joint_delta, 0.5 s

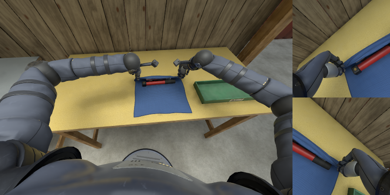R joints 73 40 -77 96 -129 66 -132, 621 -143 858, 0 0 -100, 98 21 0, 0, tips 15 41 125, 21 52 126, 4 50 125, -13 47 121, -27 49 110. L joints 79 36 -87 107 43 -85 85, 567 119 857, 0 -1 -100, -98 -20 0, 0, tips 16 -45 125, 21 -59 126, 6 -53 126, -10 -43 56, -22 -42 51. Torso joints 615. Base. Camera 121 9 1314, 56 7 -83, 13 -99 0

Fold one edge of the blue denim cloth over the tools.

R492505496506493497505501t505539478i497475488m501489494r500501501l500501500 L492502496506492499507500t504463480i498521491m499519489r500500500l500500500 B500500500
